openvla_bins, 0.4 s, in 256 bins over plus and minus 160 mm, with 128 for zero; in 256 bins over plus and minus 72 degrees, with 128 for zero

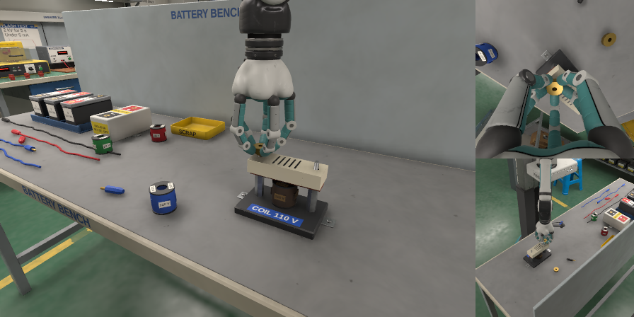R 42 -25 489, 1 91 42, 80 25 -55, 23, tips 0 -19 146, 18 -6 145, 12 15 146, -12 16 146, -18 -8 146. Base. Camera 1128, -1 -91 -42

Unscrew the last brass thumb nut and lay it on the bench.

128 127 128 128 54 93 12 128 128 128 128 127 128 128 128 128 128 128 128 128 129 128 128 128 128
